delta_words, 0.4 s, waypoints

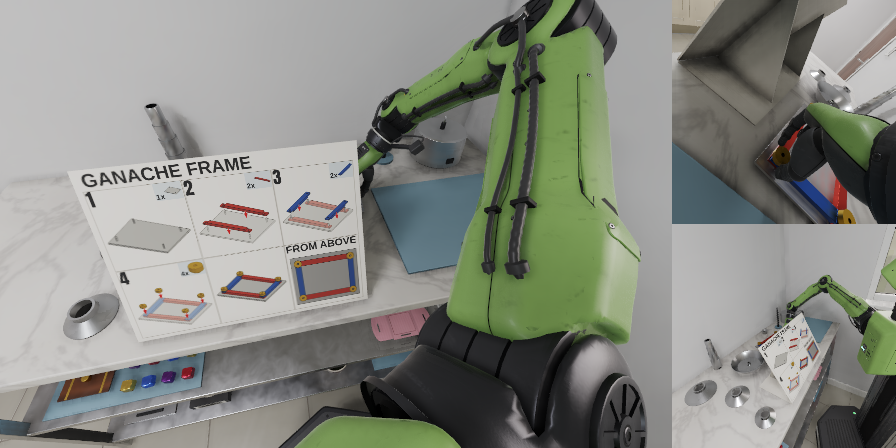R 46 453 499, 0 100 0, -94 0 -34, 18, tips 8 24 125, 22 70 126, 7 44 71, -10 42 64. Base. Head -38 48. Camera 492, 0 74 67, 100 0 0

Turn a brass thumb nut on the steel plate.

R right 0 close 18t497517499i505484497m500500499r500500500 B500500500
